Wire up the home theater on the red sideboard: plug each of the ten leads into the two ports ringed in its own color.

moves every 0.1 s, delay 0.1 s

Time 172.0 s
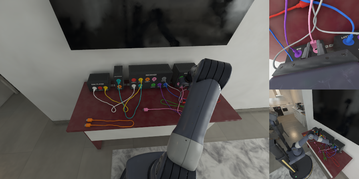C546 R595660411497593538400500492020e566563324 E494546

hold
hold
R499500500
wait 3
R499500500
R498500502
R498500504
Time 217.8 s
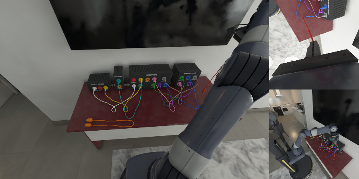C546 R627573376519596522488480597003e566545301 E494546

hold
hold
hold
hold
hold
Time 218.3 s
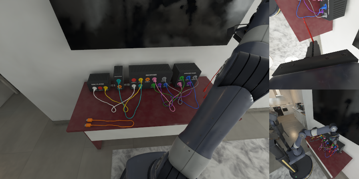C546 R627573376519596522488480597003e566545301 E494546

hold
hold
hold
hold
hold
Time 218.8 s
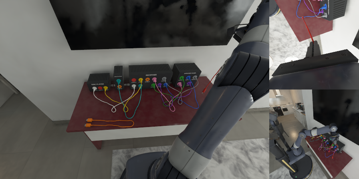C546 R627573376519596522488480597003e566545301 E494546

hold
hold
hold
hold
hold
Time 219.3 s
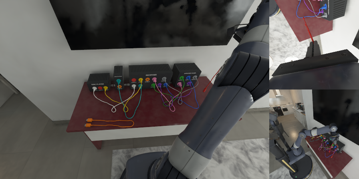C546 R627573376519596522488480597003e566545301 E494546

hold
hold
hold
hold
hold
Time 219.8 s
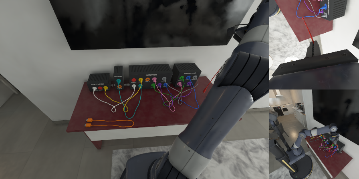C546 R627573376519596522488480597003e566545301 E494546

hold
R490501497501500501500
R479501496
R467500495501500501500
R459501495501500501500
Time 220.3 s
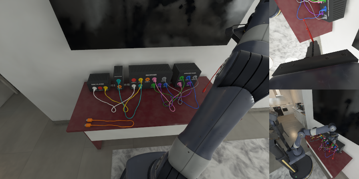C546 R621573375518596523488479597003e560541296 E494546

R451501494501500502500
R446501493502500503500
R444501493502499503500
R442501493502499503500
R444502494501500504500
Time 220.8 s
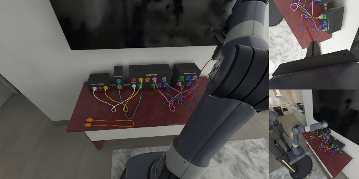C546 R594573372515595526488475596003e545533283 E494546

R444502493501500504500
R444502493501500504500
R444502493502500505500
R444504494501500505500
R444504494501500505500
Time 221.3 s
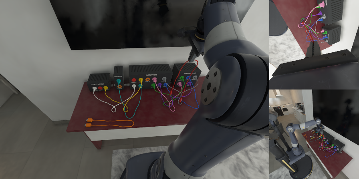C546 R563574369508595529490472596003e537531271 E494546

R444505494501500505500
R444506493501501506500
R445511492499502506500
R452517492498502505500
R472531491497503503500
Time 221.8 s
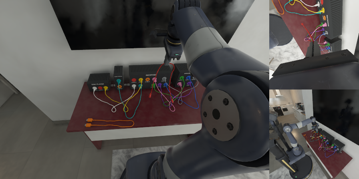C546 R533578365500596529495471596003e535530264 E494546

R497542491496505502500
R521544492496505500500
R536541494496504498500
R542540495496503497500
R541540496495502497500
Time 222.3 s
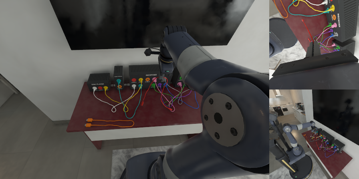C546 R538599361502598522503478598003e535530266 E494546

R540540496495502497500
R540542495496502497500
R539542495496501498500
R538542495496501499500
R538542495495500499500
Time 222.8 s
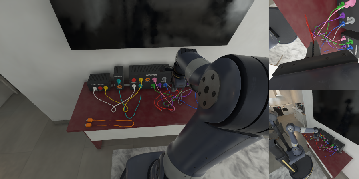C546 R560621359506599513505487599003e539532278 E494546

R538542495495500499500
R536543495496500499500
R535543494496500499500
R535542493496500500500
R534542491496500500500
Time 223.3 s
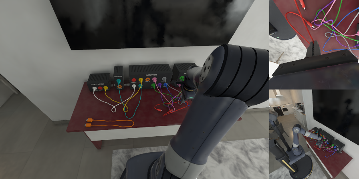C546 R580644356507600504505495600003e550537294 E494546

R529542484497500500500
R522540478498500500500
R513532477
R506524478
R503516483
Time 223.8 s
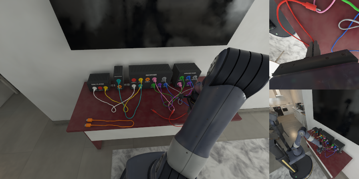C546 R592665347506600500505500600003e560543301 E494546

R501510489
R500505495
hold
hold
hold
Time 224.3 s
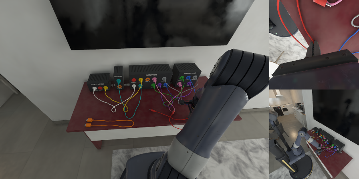C546 R593668343506600500505500600003e561543301 E494546

hold
R500501500
hold
R500501500
hold
R500501500
hold
R500501500500500500519
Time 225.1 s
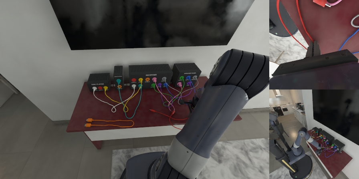C546 R593668343506600500505500600003e561543301 E494546

hold
hold
hold
hold
hold
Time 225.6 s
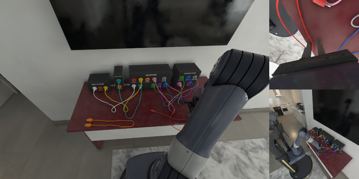C546 R593668343506600500505500600022e561543301 E494546

R499496500500499500500
R498487500500498500500
R495482501500493499500
R491481502500484498500
R486484504500477498500
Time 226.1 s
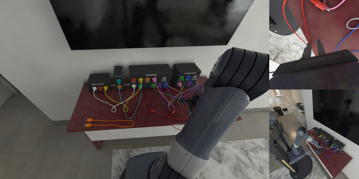C546 R590661344508600501492500600022e557540297 E494546

R481489505501473497500
R479493506501472497500
R479496506501471497500
R480498506502471497500
R481498505502471497500
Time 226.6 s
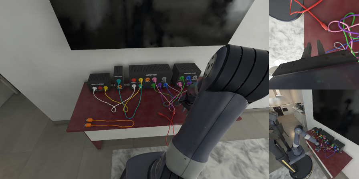C546 R580657347511599508442500581022e549537292 E494546

R481499505502471498500
R481499506503471498500
R481499506503471498500
R481500505503471499500
R481500505503471499500
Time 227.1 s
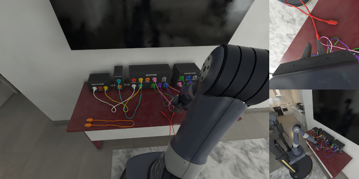C546 R569656350508598519408500539022e545535289 E494546

R481500505503471499500
R480500506503470500500
R480501505504470500500
R480500505504470500500
R480500505503471501500
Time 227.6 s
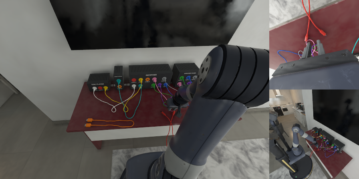C546 R558655353496596526401500485022e544534288 E494546

R479500505503470501500
R478500504504470501500
R478500503503471502500
R477500504503471502500
R475500505503470503500
